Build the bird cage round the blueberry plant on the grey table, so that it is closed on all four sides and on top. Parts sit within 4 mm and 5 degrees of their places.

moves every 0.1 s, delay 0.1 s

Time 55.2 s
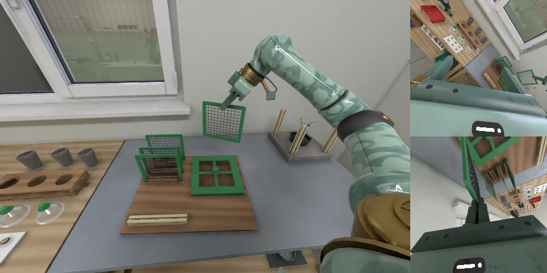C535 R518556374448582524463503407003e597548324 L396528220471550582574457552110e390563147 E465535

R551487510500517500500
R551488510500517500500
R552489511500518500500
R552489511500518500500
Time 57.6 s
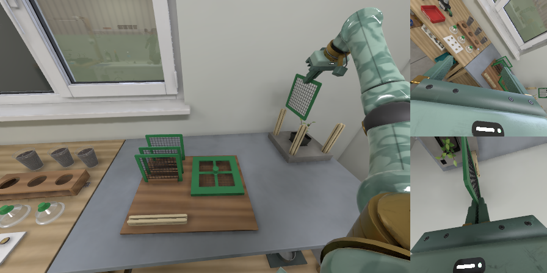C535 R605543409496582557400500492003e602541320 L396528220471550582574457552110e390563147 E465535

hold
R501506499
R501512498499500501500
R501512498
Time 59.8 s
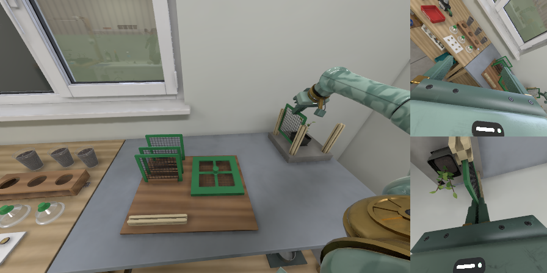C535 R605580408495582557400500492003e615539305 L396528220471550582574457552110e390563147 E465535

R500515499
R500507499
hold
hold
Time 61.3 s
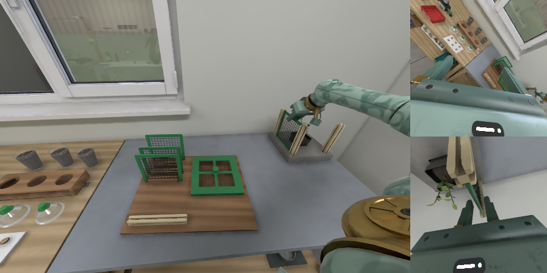C535 R605586408495582557400500491026e615539305 L396528220471550582574457552110e390563147 E465535

R460477493500488500500
R450485492501485500500
R446492491501485500500
R445495490500485500500
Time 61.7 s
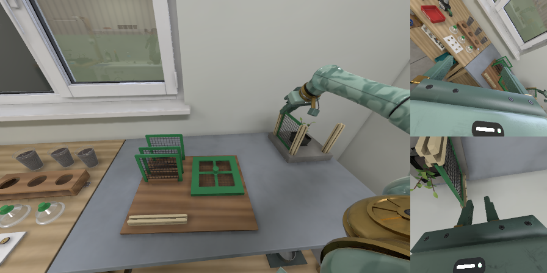C535 R592576406488582556402500478026e615539305 L396528220471550582574457552110e390563147 E465535

R444496490500484500500
R444497490500484500500
R445498490500484500500
R445498490500484500500
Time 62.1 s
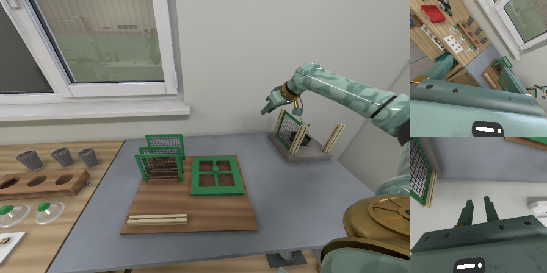C535 R565574401474582551412501453026e612543310 L396528220471550582574457552110e390563147 E465535

R445498490500484500500e482512519
R445500490500485500500e480510519
R445499489500485501500e477512520
R446500489500484501500e474515520
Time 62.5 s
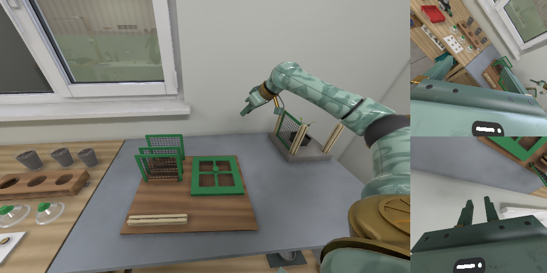C535 R540574397463582544425502434026e604548318 L396528220471550582574457552110e390563147 E465535

R446500489501484500500
R446500489501485500500
R446500489500485500500
R446501489500485500500
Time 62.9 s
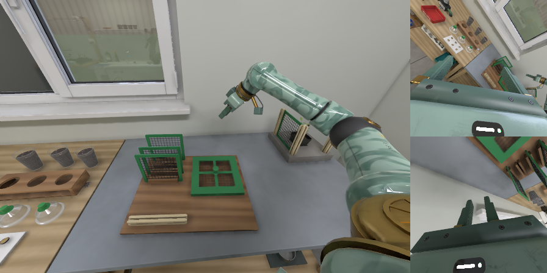C535 R516574392454582534443502418026e591554327 L397528220471550582574457552110e390562147 E465535

R446502489501484500500
R447502489501484500500
R447502489500485500500
R447502489500485500500
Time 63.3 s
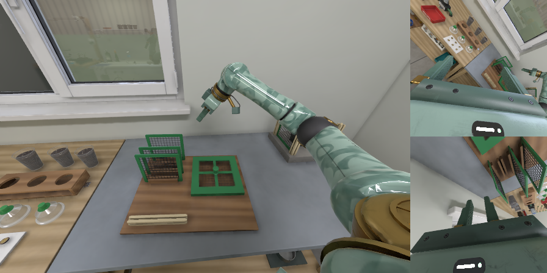C535 R495575388448582524462503408026e574558334 L397528220471550582574457552110e390562147 E465535

R447504489501485500500
R448505489501485501500
R450506489500485501500
R459509491500488500500
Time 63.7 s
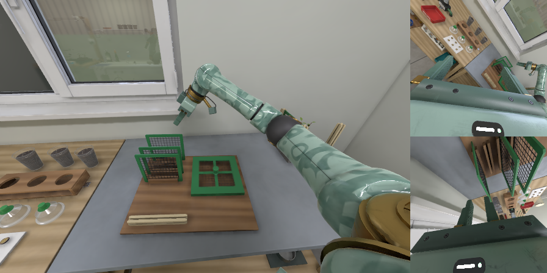C535 R468577383443582509488503401026e553559337 L397528220471550582574457552110e390562147 E465535

R470511493501491500500
R485507497501495500500
hold
hold
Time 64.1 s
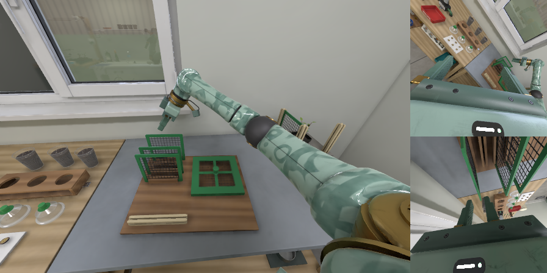C535 R454581380443582501503503400026e539559337 L397528220471550582574457552110e390562147 E465535

hold
hold
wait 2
R502499500
hold
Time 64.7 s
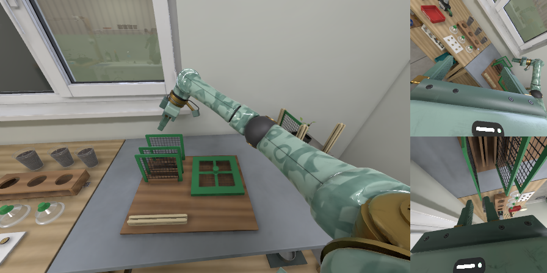C535 R454581380443582501502503400026e540559337 L397528220471550582574457552110e390563147 E465535

hold
hold
R500509500
R500519500499500500500
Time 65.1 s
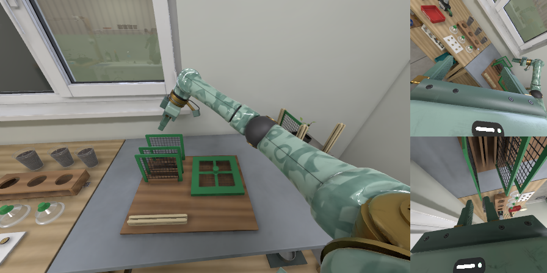C535 R455581380443582501502503400026e540559337 L397528220471550582574457552110e390563147 E465535

R500523500
R501522499
R501520499
R500516500
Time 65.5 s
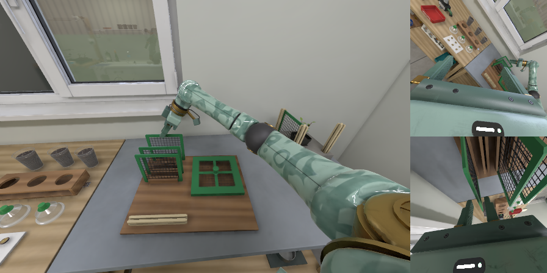C535 R455591380443582500502502400026e540563336 L397528220471550582574457552110e390563147 E465535

R500509500
hold
hold
R501499500500500500474
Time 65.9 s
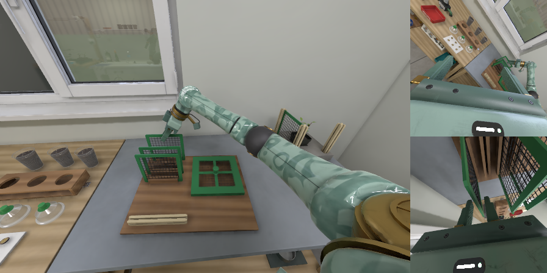C535 R455595380443582500502502400026e541566335 L397528220471550582574457552110e390562147 E465535

hold
hold
R500499499
hold
hold
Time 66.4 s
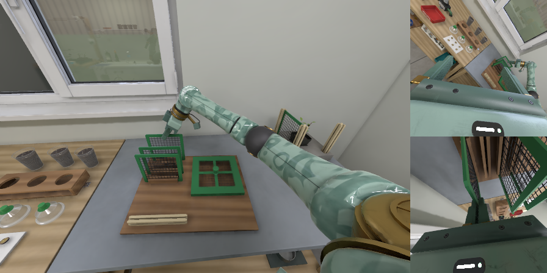C535 R455595380443582501502502400003e541566335 L397528220471550582574457552110e390562147 E465535

hold
hold
R500499499
R500499498
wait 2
R500499499
R500497499
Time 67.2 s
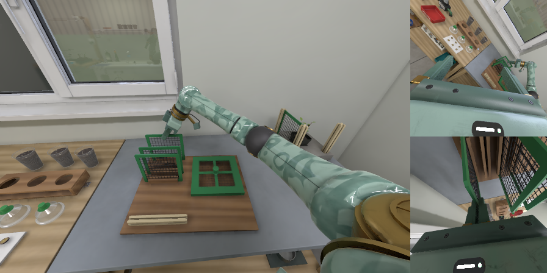C535 R455595380443582501502503400003e541566335 L397528220471550582574457552110e390562147 E465535

R500488499
R503477499499501500500
R512472500499506500500
R521472502499512500500
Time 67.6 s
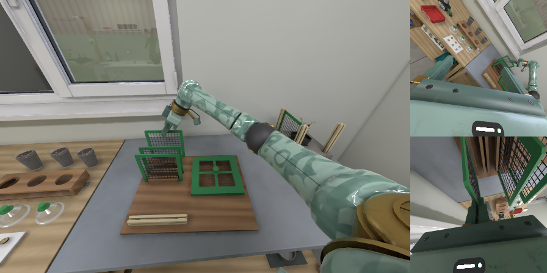C535 R456588380443582502501502400003e541563336 L397528220471550582574457552110e390562147 E465535

R529476505500516500500
R533481507500518500500
R534483507500518500500
R535484508500518500500
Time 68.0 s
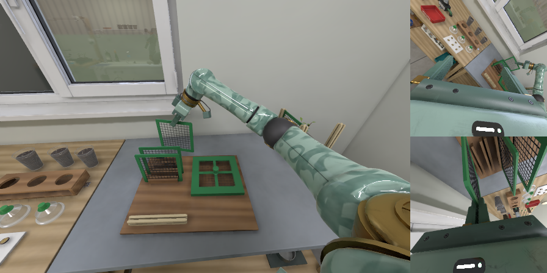C535 R467579382445582514479502402003e553560337 L397528220471550582574457552110e390563147 E465535

R536485508500518500500
R536486509500519500500
R536486509500519500500
R537486508500518500500
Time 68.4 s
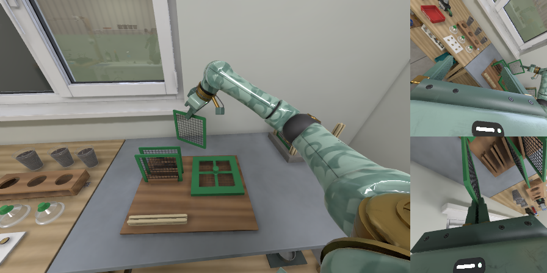C535 R482572386451582529452502412003e567557336 L397528220471550582574457552110e390563147 E465535

R537487508500518500500
R537488509500518500500
R537488509500519500500
R538488508500519500500
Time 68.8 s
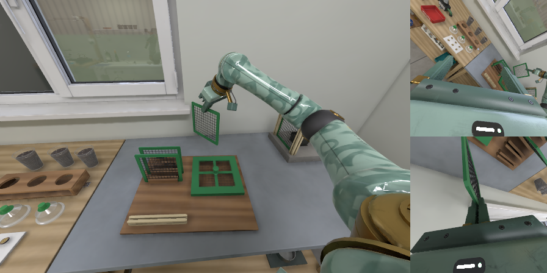C535 R499567390460582542429502429003e577553334 L397528220471550582574457552110e390563147 E465535

R538488507500518500500
R538488507500518500500
R538488507500519500500
R538489507500519500500
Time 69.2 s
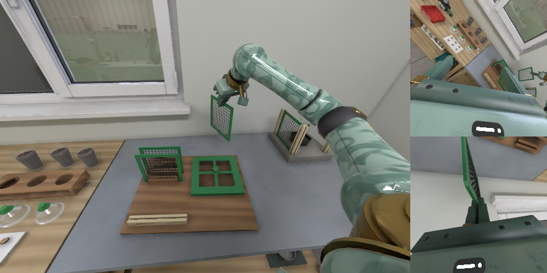C535 R518561393476581553410502456003e586549331 L397528220471550582574457552110e390563147 E465535

R539489507500518500500
R539489507500518500500
R539489506500519500500
R539490505500519500500
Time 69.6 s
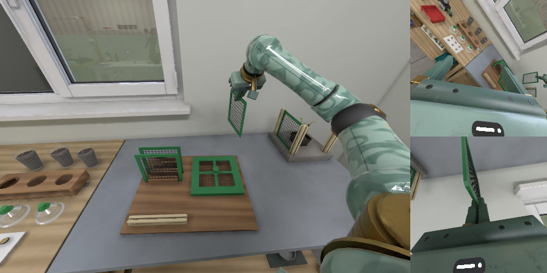C535 R533557396489581557402501479003e591546328 L397528220471550582574457552110e390563147 E465535

R539489505500519500500
R540490505500519500500
R539490505500518500500
R539490504500518500500
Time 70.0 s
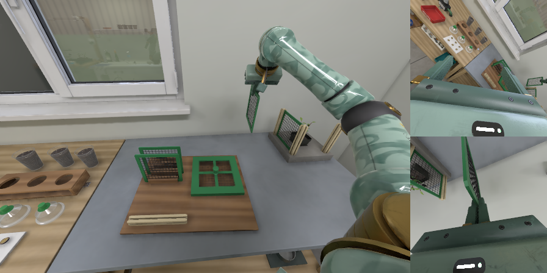C535 R553552399507581558401501512003e595543326 L397528220471550582574457552110e390563147 E465535

R539490503500519500500
R539491503500519499500
R539491503500519499500
R540491502500519500500
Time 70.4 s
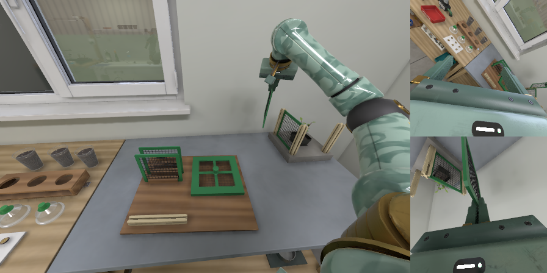C535 R570548400524582553408501540003e596541324 L397528220471550582574457552110e390563147 E465535

R540491501501518500500
R539491501501518500500
R539492500500519500500
R539493499500519499500
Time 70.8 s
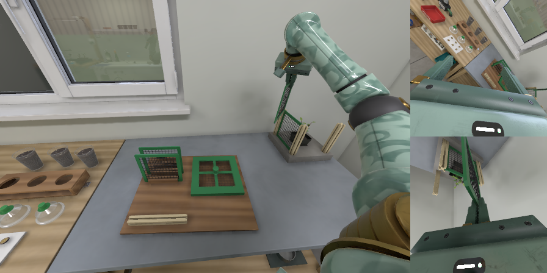C535 R585545401535582546421500561003e597540324 L397528220471550582574457552110e390563147 E465535

R539493499500519499500
R539493498500518500500
R539494496501518500500
R539495494501519499500
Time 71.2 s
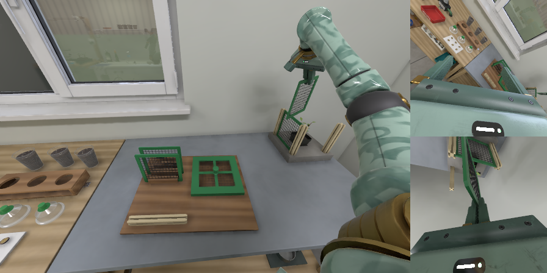C535 R605542400548582531445500583003e595537325 L397528220471550582574457552110e390563147 E465535

R538496491500519499500
R537497489500518500500
R535500484501518500500
R531504479501518499500
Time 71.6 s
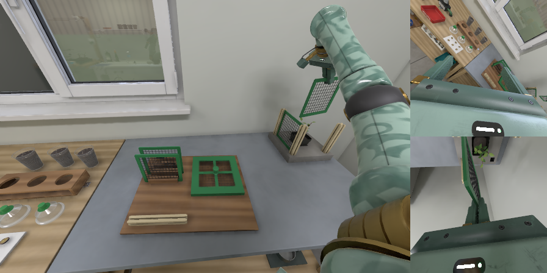C535 R622541396555582516471500596003e593535326 L397528220471550582574457552110e390563147 E465535

R521507477500516500500e513503492
R511507480500512500500e514503491
R505504488500506500500e509502495
Re502501499
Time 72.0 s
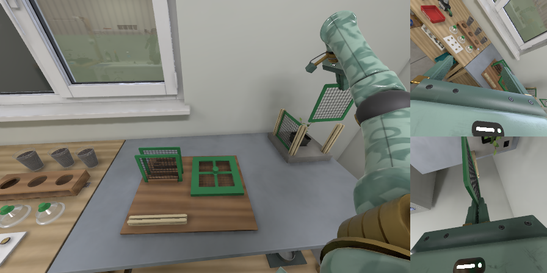C535 R630544387558582505491500600003e598536323 L396528221471550582574457552110e390563147 E465535

R499500500
hold
hold
R499505501499500500500
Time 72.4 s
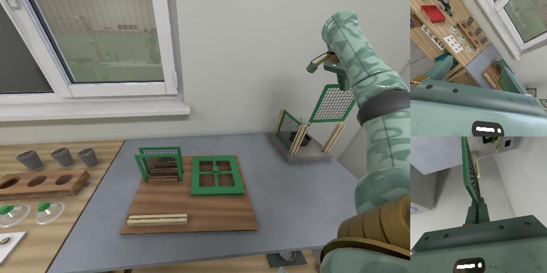C535 R630544387557582505492500600003e599536322 L396528220471550582574457552110e390563147 E465535

R499511503
R499512502
R500511500
R500510499500500501500
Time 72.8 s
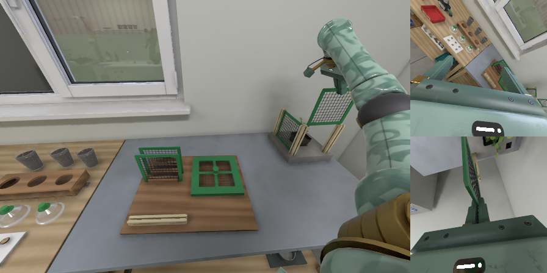C535 R629548388558582504492501600003e599538322 L396528220471550582574457552110e390563147 E465535

R500509499
R500505500
hold
hold
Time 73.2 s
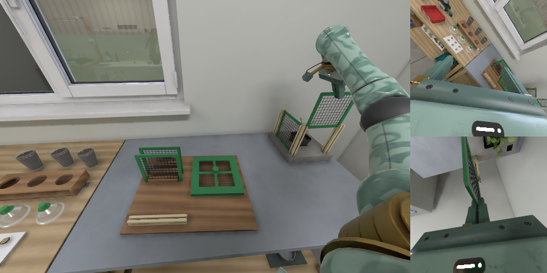C535 R629552388557582504492501600003e601539321 L396528220471550582574457552110e390563147 E465535

R500512499
R500525499
R500535500
R500542500
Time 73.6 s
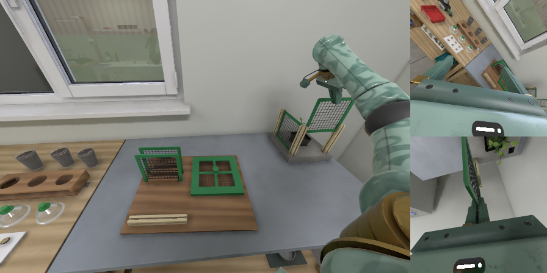C535 R629559388557582504492501600003e603541319 L396528220471550582574457552110e390563147 E465535

R500544500
R500543499
R500540499
R500534499
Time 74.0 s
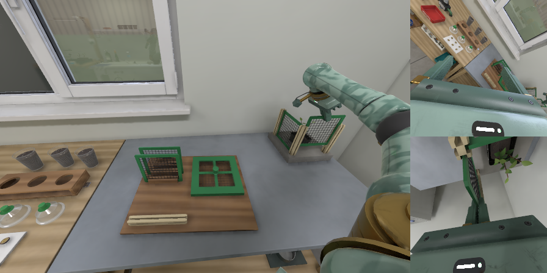C535 R629579388557582504492501600003e607544315 L396528220471550582574457552110e390563147 E465535

R500524499
R500515500
R500507500
hold
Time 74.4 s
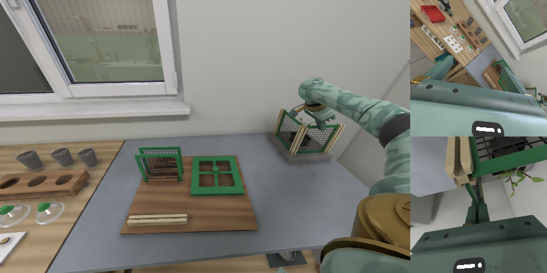C535 R629588388557582504492500600003e609546314 L396528220471550582574457552110e390563147 E465535

hold
hold
R500501500500499500523
hold
R500501499
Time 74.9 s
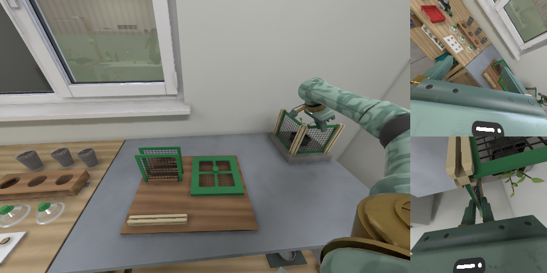C535 R629588388557582505491500600026e609546314 L396528220471550582574457552110e390563147 E465535

hold
hold
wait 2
R500499500
R500499501
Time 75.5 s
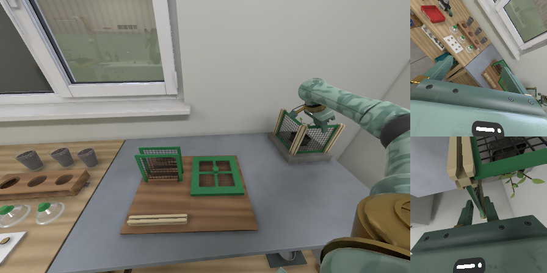C535 R629589388557582505491500600026e609546313 L396528220471550582574457552110e390563147 E465535

R500499501
hold
hold
R500490500
R500480500
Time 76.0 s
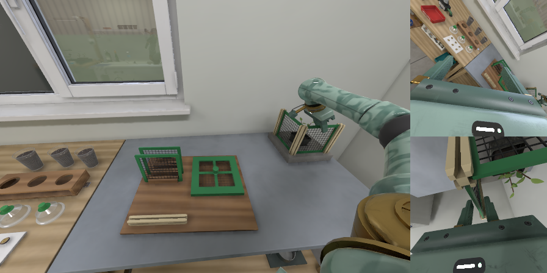C535 R629588388557582505491500600026e609546314 L396528220471550582574457552110e390563147 E465535

R500470500
R500463500
R499467500
R500476499
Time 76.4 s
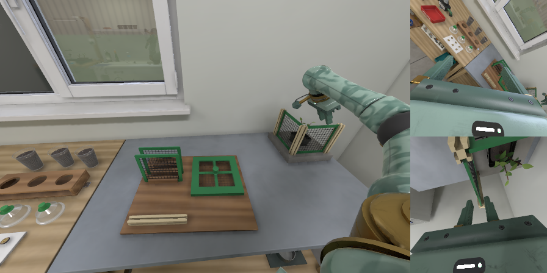C535 R629576388557582505491500600026e608544315 L396528220471550582574457552110e390563147 E465535

R501488499
hold
R500499500
hold
R500500500
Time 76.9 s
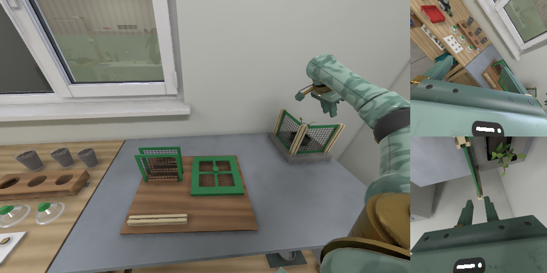C535 R629570388557582505491500600026e607544316 L396528220471550582574457552110e390563147 E465535

B498496504
B495489511
B492481519
B489475525
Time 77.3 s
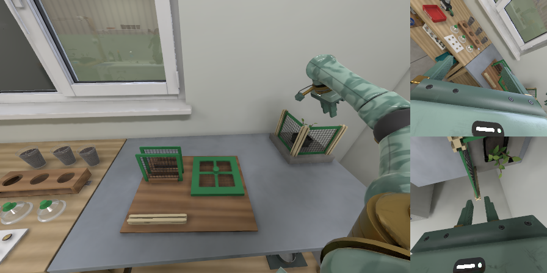C535 R629570388557582505491500600026e607544315 L396528220472550582574457552110e389563148 E465535

B486469531
B485464536
B484461539
B483460540
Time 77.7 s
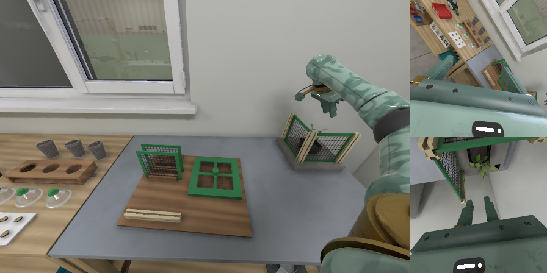C535 R629570388557582505491500600026e607544316 L396528220471550582574457552110e390563147 E465535

B483460540
B484462538
B485465535
B487470531
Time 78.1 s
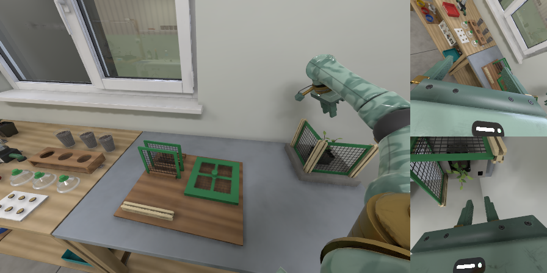C535 R629570388557582505491500600026e606544316 L396528220471550582574457552110e390563147 E465535

B489475525
B492482517
B495490510
hold
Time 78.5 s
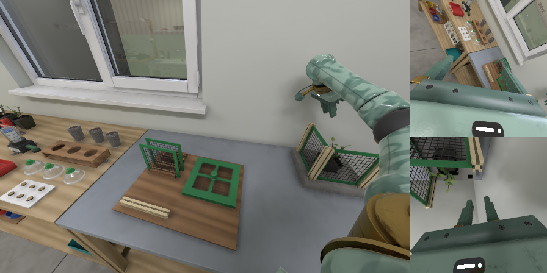C535 R629570388557582505491500600026e606544316 L396528220471550582574457552110e389563147 E465535

hold
hold
hold
hold
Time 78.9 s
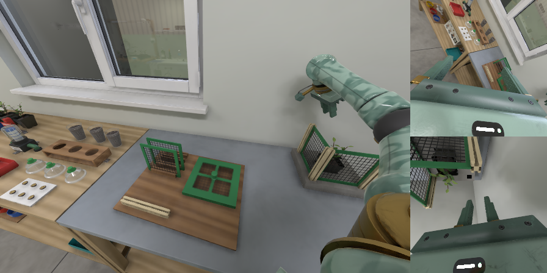C535 R629570388557582505491500600026e607544316 L396528220471550582574457552110e390563147 E465535

hold
hold
E496500
E482500
E468500
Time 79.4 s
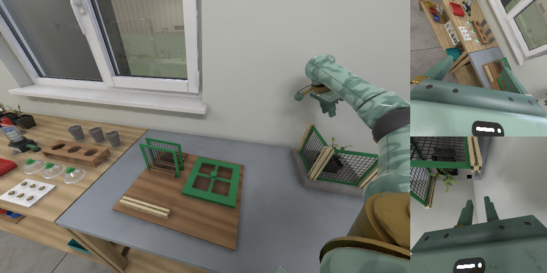C535 R628570389557582506490500600026e606544317 L397528219471550582574457552110e391563146 E465535

E467500
hold
hold
hold
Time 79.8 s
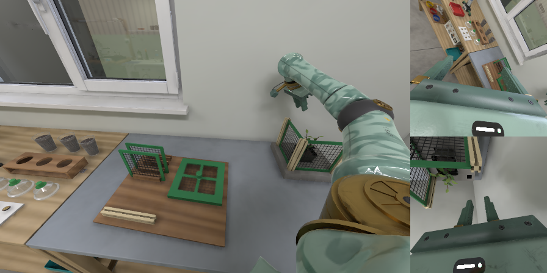C535 R608570403556582512479500598026e595544329 L398528207461550578567457561110e401563134 E458535

hold
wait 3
R491497496500495500500
R480495492500490500503
R471497488500486500500
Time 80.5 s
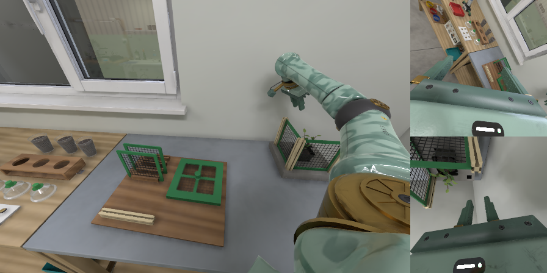C535 R604570404555582515474500597026e595544329 L399528206460550577566457561110e402563132 E458535

R464502485500483500500
R461505484500482500500
R461506483500481501500
R461506483499481501500
